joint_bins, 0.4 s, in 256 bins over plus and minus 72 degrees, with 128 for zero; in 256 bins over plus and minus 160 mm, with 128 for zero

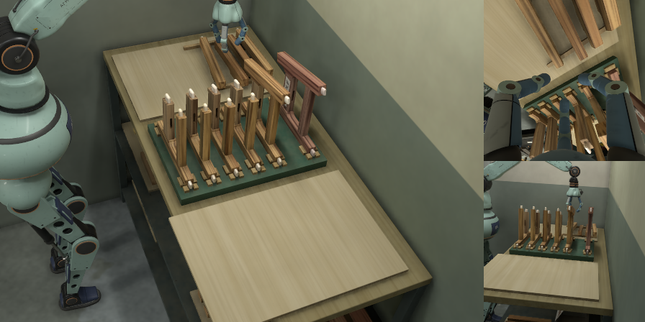R joints -4 42 68 -5 64 69, 620 19 196, 2 -8 -100, 46 -89 8, 51, tips 0 -34 147, 29 16 147, -28 17 147. Torso joints 308. Base. Camera -32 -1434 1315, 32 62 -72, 92 -39 7

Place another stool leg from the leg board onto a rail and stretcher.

119 138 125 132 122 71 92 128 128 128 128 128 128 128 128 128 128 128 128 128
